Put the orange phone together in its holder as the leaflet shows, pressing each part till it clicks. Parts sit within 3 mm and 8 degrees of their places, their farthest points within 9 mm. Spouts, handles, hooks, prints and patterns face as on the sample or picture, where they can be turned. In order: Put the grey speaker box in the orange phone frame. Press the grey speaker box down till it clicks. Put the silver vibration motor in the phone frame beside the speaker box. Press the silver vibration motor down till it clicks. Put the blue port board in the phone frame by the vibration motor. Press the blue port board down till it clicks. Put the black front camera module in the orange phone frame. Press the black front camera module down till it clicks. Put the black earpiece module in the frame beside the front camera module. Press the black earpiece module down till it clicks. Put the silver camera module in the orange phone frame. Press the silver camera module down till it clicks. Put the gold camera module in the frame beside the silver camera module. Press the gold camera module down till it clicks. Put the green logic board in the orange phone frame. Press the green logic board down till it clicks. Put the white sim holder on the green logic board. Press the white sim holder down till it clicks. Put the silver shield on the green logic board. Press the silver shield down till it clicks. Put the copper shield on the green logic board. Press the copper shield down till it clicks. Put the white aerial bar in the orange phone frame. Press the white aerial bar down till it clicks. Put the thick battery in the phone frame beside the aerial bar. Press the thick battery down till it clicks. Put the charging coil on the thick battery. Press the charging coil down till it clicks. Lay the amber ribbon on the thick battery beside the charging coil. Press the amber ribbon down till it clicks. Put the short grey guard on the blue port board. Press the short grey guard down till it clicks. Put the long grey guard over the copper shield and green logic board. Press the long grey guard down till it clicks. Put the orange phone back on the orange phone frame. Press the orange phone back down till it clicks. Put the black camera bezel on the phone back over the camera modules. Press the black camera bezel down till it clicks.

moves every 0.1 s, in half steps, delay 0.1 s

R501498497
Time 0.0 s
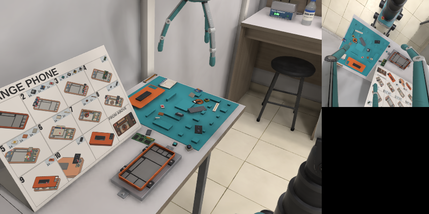C535 R527585446500600500444500417175t500404700i583548700m417548700e602495491

B503504500
B510515500
B519529500
B525538500
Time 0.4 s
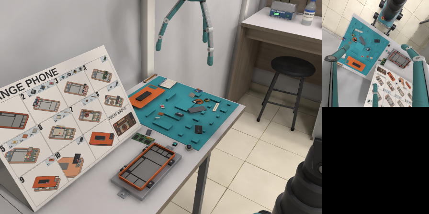C535 R526585446499600499444499417175t500404700i583548700m417548700e599495490

B526538500
B521530500
B511516500
hold
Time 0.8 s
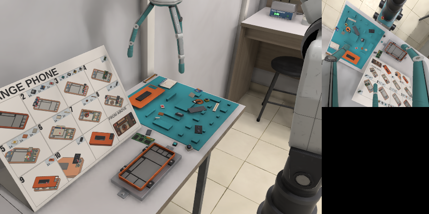C535 R505586436501600500444501417175t500404700i583548700m417548700e580495482

hold
hold
hold
hold
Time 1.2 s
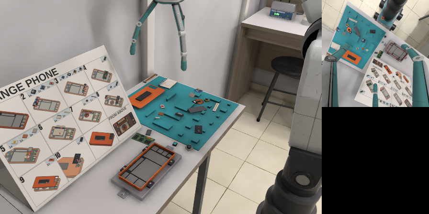C535 R507585438500600500444500417175t500404700i583548700m417548700e582495484

hold
hold
hold
hold
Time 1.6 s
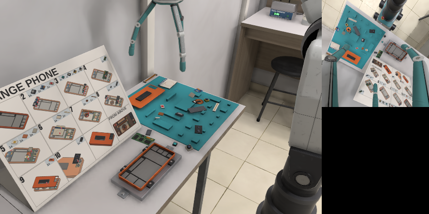C535 R506585437500600500444500417175t500404700i583548700m417548700e581495483

hold
hold
hold
hold
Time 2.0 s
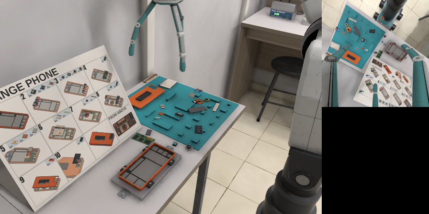C535 R506585437500600500444500417175t500404700i583548700m417548700e581495483

hold
R502488496e499500506
R502476496e498492508
R502458496e500480510
R502444496e501468509
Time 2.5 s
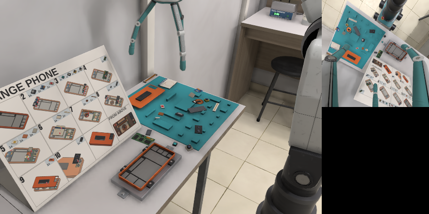C535 R506584437500600500444500417175t500404700i583548700m417548700e581494483

R501432494501500502500e502462506
R499432496e502460506
R501436497e501460504
R501444497e499460506
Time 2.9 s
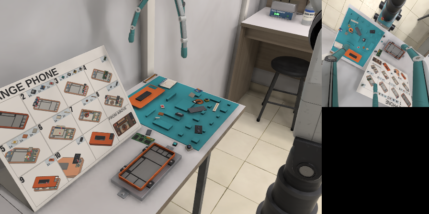C535 R506574437499600500444500417175t500404700i583548700m417548700e581488484

R501444497e499458506
R501444497e499458506
R501444497e499458506
R501446497e497460507
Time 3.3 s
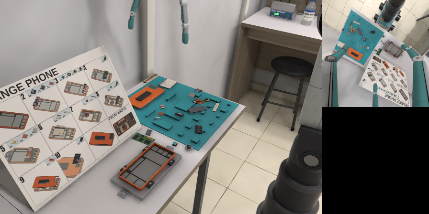C535 R506565437499600500444500417175t500404700i583548700m417548700e582481485

R498446497e497458507
R498444497e496458508
R501442497499500498500e496458508
R501444497e495462511
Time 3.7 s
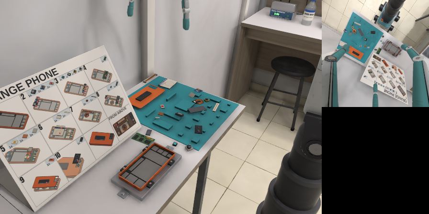C535 R506556437499600500444500417175t500404700i583548700m417548700e581474485

R501454497e493468515
R501468497e491480516
Re493496515
hold
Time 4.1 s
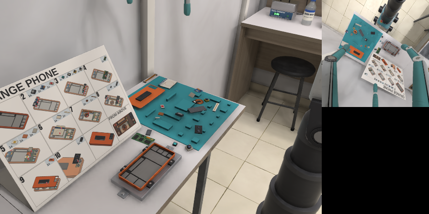C535 R506548437500600499444500417175t500404700i583548700m417548700e580468487

R501496497
hold
hold
R513478515t500505500i496498500m504498500
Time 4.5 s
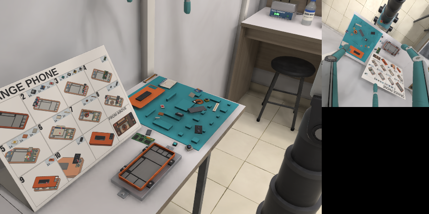C535 R506548437500600499444500417175t500404700i583548700m417548700e579468488

R525462534t500510500i491495500m509495500
R527462532t500512500i490494500m510494500
Rt500511500i491494500m509494500
Rt500511500i491495500m509495500
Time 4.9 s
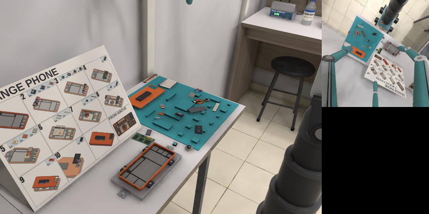C535 R509544441500600499444499417159t500414700i574543700m426543700e584467490

Rt500511500i490495500m510495500
Rt500511500i490495500m510495500
Rt500511500i491494500m510494500
R501496497t500511500i491494500m509494500
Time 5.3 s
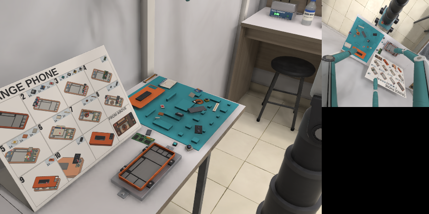C535 R510543442500600499444500417128t500430700i561535700m439535700e585467490

Rt500511500i490494500m510494500
R499494496t500511500i490495500m510494500
Rt500511500i490495500m510494500
Rt500511500i490494500m510494500
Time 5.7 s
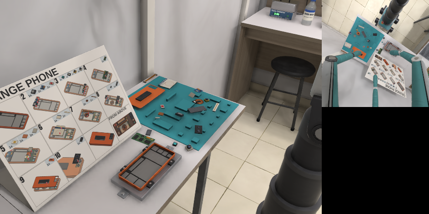C535 R510543442500600499444500417099t500445700i549528700m452528700e585467490

R501496494t500512500i490494500m510494500
Rt500512500i490494500m510494500
Rt500512500i490494500m511494500
Rt500512500i489494500m511494500
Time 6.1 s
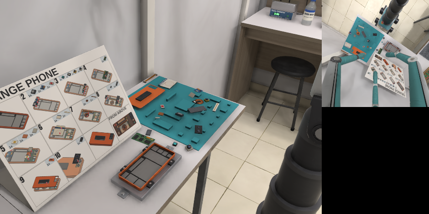C535 R510542442500600499444500417069t500460700i536521700m464520700e585467490

Rt500513500i489494500m511494500
R501500497t500513500i489494500m511494500
R502504499t500506500i490494500m505497500
R501514502500496500500t500504500i495497500m505497500
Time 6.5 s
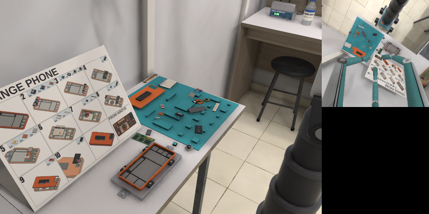C535 R510542442500600499444500417041t500475700i524514700m476514700e585467490

R501528504501494497500t500503499i497498499m504498499e492528520
R501542509501490497500t500510497i491495496m512493496e484546530
R501556512499486496500t500502499i497498499m502499499e480562538
R500570514498484497500t500498501i501501501m498501501e482574544
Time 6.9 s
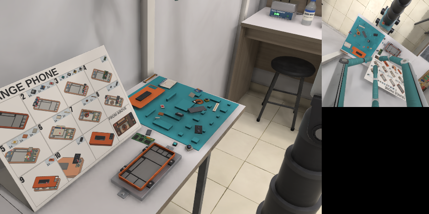C535 R510547443501600499447500415019t500484698i514508697m486508697e583470492

R502582518498482497500t500495502m495503502e481586547
R504594519499482498500e483598550
R505602521499480498500e486610553
R506610523497480499500e490622553
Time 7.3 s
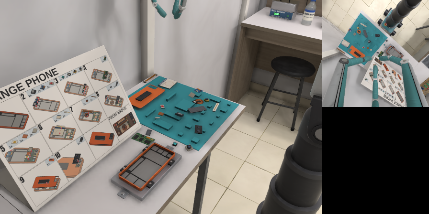C535 R510561447503600498456500410028t500480700i517510699m482510699e580483499

R509616523497480499500e496630551
R511622524497482502500e506634547
R516624523498482504500e511640541
R519624524499484503500e520638537
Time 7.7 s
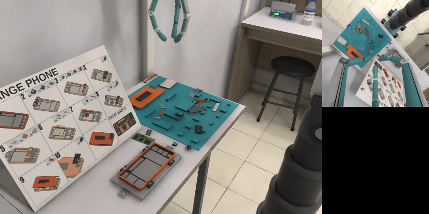C535 R511580451503600497466498406028t500480700i517510699m482510699e578503507

R521622524499486503500
R524618525499490503500e537632526
R526612524502492503500e540632519
R530606523502494503500e547626516
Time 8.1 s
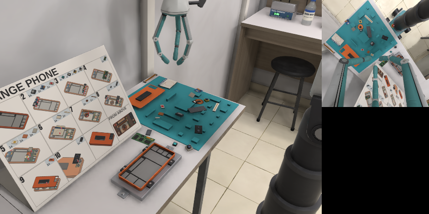C535 R514598455502600496473497404028t500480700i517510699m482510699e582523512

R530598523504494502500e548608511
R531588520504496502500e548592506
R530578519504496502500e546580503
R527566518504498502500e543566502
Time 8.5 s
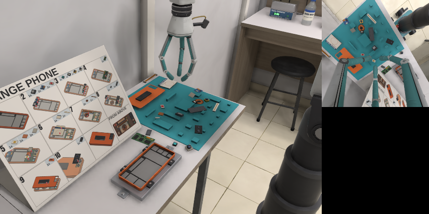C535 R519615459501600497477498403028t500480700i517510699m482510699e589543514

R525552515e539556500
R520538511503500501500e529540500
R513526505503500501500e522526500
hold
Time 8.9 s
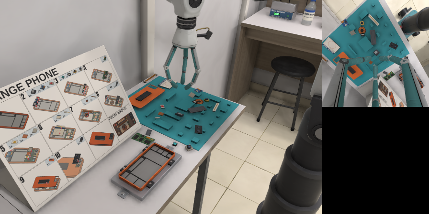C535 R523625462500600499477499403028t500480700i517510699m482510699e595552514

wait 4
R501498497
hold
R501500497
hold
hold
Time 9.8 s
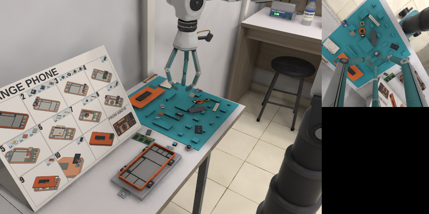C535 R523627463500600500477500403028t500480700i517510699m482510699e596554514

hold
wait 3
R504508499496500505500
R506520501491500508500
R512530507483500514500
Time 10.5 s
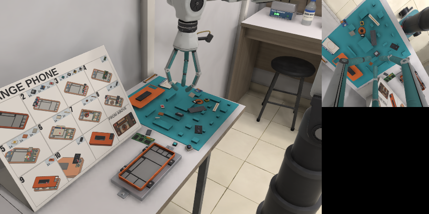C535 R523627463500600499478499403028t500480700i517510699m482510699e596554514

R513534508476500521500
R515536511471500525500
R515534511470500528500
R513534513472500526500
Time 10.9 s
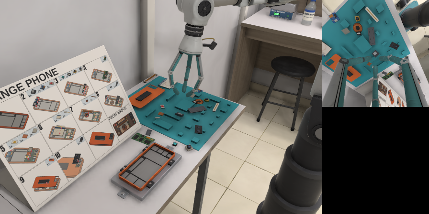C535 R525633463488598485479483404028t500480700i517511699m482510699e609557517

R512534511474500525500
R510532508479500519500
R509528506485502513500
R504518502491502508500
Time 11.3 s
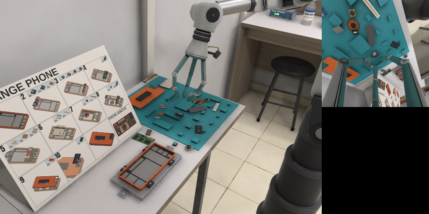C535 R526639464476593472482467407028t500480700i517511699m482510699e624560517

hold
R501502497
hold
hold
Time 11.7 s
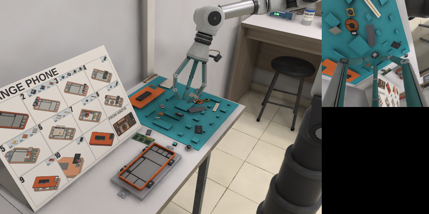C535 R526641465473591469482464408028t500480700i517511699m482510699e628561517

R501498497
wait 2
R488534486499498498500
R479566476499498496500
R478574471
R483554478
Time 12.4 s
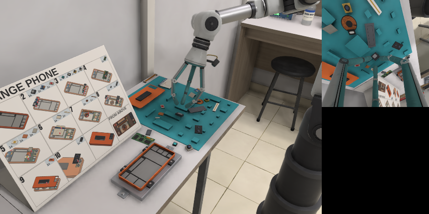C535 R524647463475592469482464408028t500480700i517511699m482510699e625564516

R493528486
R497514492
hold
hold
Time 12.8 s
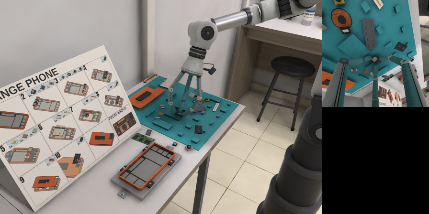C535 R523652461475592469482464408028t500480700i517511699m482510699e622568514

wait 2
Rt500505500i496497500m504498500
hold
Rt500501500i501500500m504498500
Rt500503498i495497498m504497498
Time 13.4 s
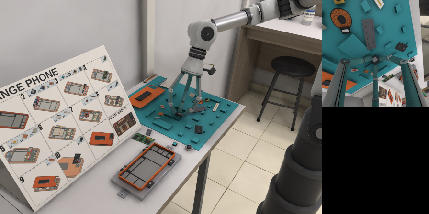C535 R523653461475592469482464408025t500482700i517510700m483510700e622568514

R499500496t500507497i491495497m508495497
Rt500506498i492496498m506496498
Rt500504499i493496498m505497498
Rt500505499i492496498m506497498
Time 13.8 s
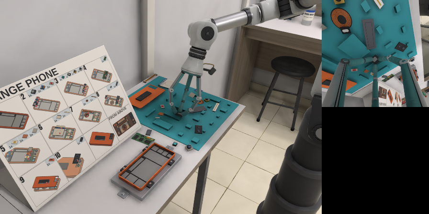C535 R523652461475592469482464408020t500485698i515508699m486508698e622568514

Rt500506498i491495497m508496497
hold
hold
R499496496
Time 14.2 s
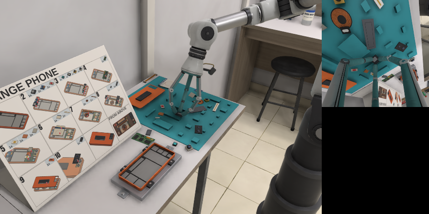C535 R523652461475592469482464408020t500485698i515508699m486508698e622568514

R501490497
R501482497
R501472497t500503500i494497499m505497499
R501466497
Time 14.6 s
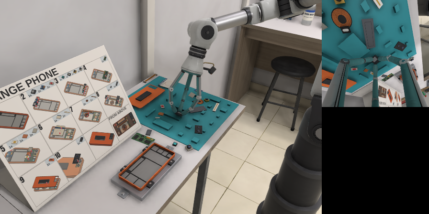C535 R523651461475592469482464408019t500485698i515508699m486508698e622567514

R501464497i494497498
R501472497
Rt500505499i496498499m505498499
R501492497t500498501i504503502m497502502
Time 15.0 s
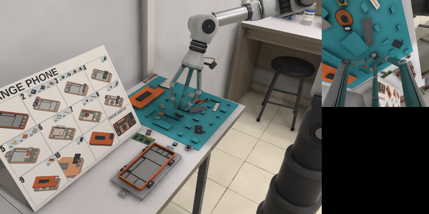C535 R523646461475592469482464408009t500488698i509505697m490505697e622566515

hold
hold
hold
R503494501503486505500t500494500i505503500m495503500
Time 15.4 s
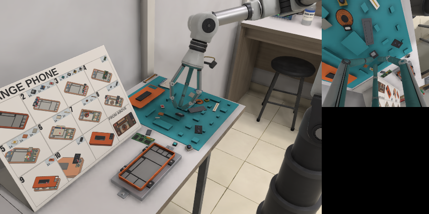C535 R523646461475592469482464408016t500486699i513507699m487507699e622565515

R507488503510470510500t500493500m495503500
R509484506515446519500
R513482508520428525500m498501500
R514484510522414529500
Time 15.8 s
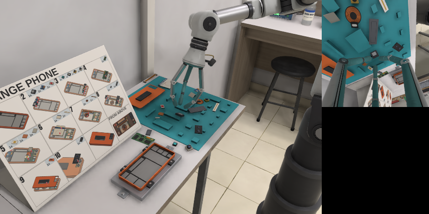C535 R523644462475592469502469405028t500479699i517510699m483510699e623564515

R514484510523410530500
R514486510525412529500
R514488510524418527500
R513492508517434522500
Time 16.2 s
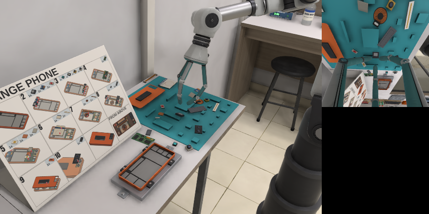C535 R526642464475592469551485415028t500479699i517510699m482510699e626562516

R509494506514452517500
R506496501507470510500
hold
hold
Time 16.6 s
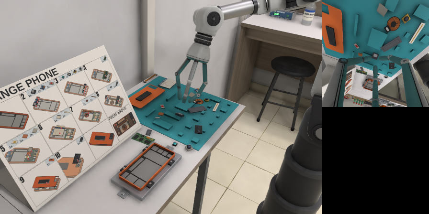C535 R527641465475592469573496431028t500479699i517510699m482510699e627561517

hold
hold
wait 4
R491534487497516495500
R484566477492528491500
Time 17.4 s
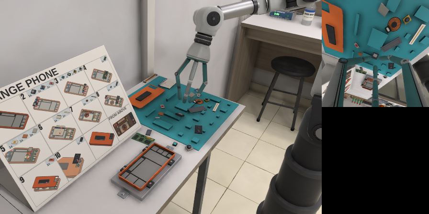C535 R527642465475592468573496432028t500479699i517510699m482510699e628561517

R482572474492526491500
R486552480494516495500e483524490
R493528486
R497514492
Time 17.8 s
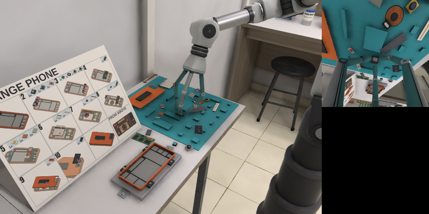C535 R524652462475591467564490424029t500479699i517510699m482510699e624566515

R498506494
hold
hold
hold
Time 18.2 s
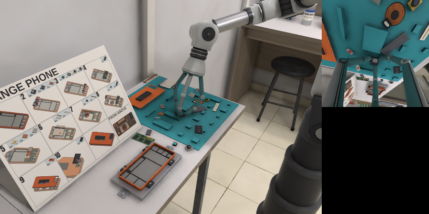C535 R524653461475591467563490423029t500479699i517510699m482510699e623567514

Rt500502500i499499500m502499500
Rt500504500i497498500m504498500
Rm501500500
Rt500504500i501501500
Rt500503499i496498499m505497498
Rt500505498i491495497m511494496
Rt500503499i492495498m509495498
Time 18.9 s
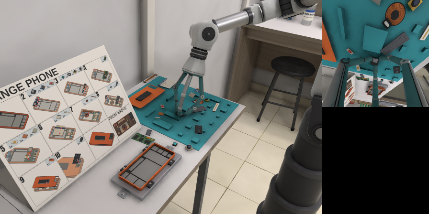C535 R524653461475591467563490423024t500483699i516510699m484509699e623567515

Rt500504499m507496498
Rt500504499i493496498m508496498
Rt500505498i492496497m509496497
hold
hold
